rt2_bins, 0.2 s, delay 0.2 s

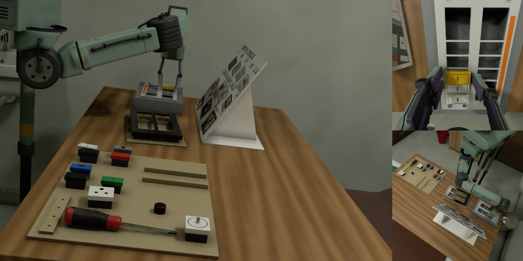R 422 561 81, 0 0 -100, -96 -29 0, 51. Base. Camera 939 -1144 454, -21 93 -29, 96 26 14

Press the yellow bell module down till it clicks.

0 128 128 129 128 128 128 147 128 128 128
